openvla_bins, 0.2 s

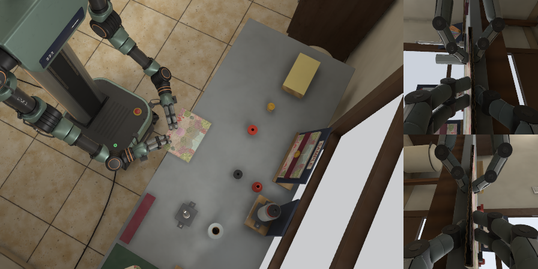R -147 27 1478, 92 -35 19, 8 -31 -95, 0, tips 0 -8 144, 12 9 146, -12 9 146. L -122 -33 1494, 25 95 -20, -3 22 98, 0, tips 0 9 144, 12 -6 145, -12 -6 145. Base. Camera 2189, 1 -28 -96

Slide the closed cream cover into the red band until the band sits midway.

127 130 128 128 128 128 0 128 128 128 128 128 128 128 128 128 129 126 129 128 128 128 0 128 128 128 128 128 128 128 128 128 128 128 128
